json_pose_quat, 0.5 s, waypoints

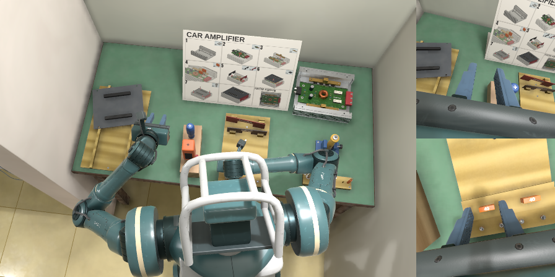R 338 -78 63, 33 -9 -94, -24 -97 0, 42. L 462 162 293, 78 -22 -58, -27 -96 1, 30. Base. Camera -103 48 1539, 35 -3 -93, -13 -99 -2
{"right": {"position": [0.338, -0.078, 0.063], "rotation": [0.022, 0.977, -0.121, 0.172], "gripper": 0.042}, "left": {"position": [0.462, 0.162, 0.293], "rotation": [0.065, 0.881, -0.119, 0.453], "gripper": 0.030}, "base": [0.000, 0.000, 0.000]}

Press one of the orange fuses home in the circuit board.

{"right": {"position": [0.338, -0.078, 0.027]}, "left": {"position": [0.462, 0.163, 0.293]}}
